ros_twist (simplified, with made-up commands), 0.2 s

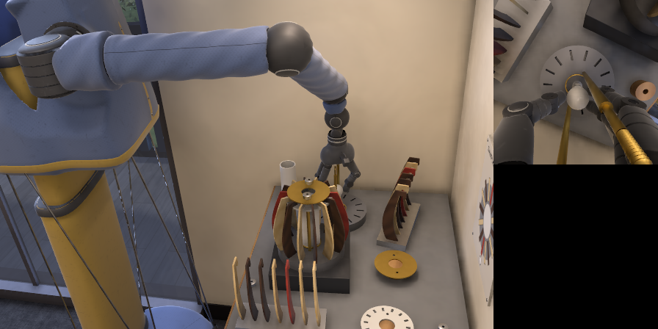R 748 130 113, 0 0 -100, -95 -31 0, 35, tips 0 -28 176, 15 29 178, -15 29 178. Base. Camera 760 -1311 1071, -18 84 -51, 98 16 -10

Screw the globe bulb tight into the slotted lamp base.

twist: {linear: {x: -0.002, y: -0.004, z: -0.001}, angular: {x: 0.00, y: 0.01, z: -1.36}}
gripper: {position: 0.017}
thumb: {thumb_x: 0.000, thumb_y: 0.044, thumb_z: -0.012}
index: {index_x: 0.000, index_y: -0.033, index_z: -0.008}
middle: {middle_x: 0.000, middle_y: -0.034, middle_z: -0.006}
cmd_vel: {linear: {x: 0.000, y: 0.000}, angular: {z: 0.00}}
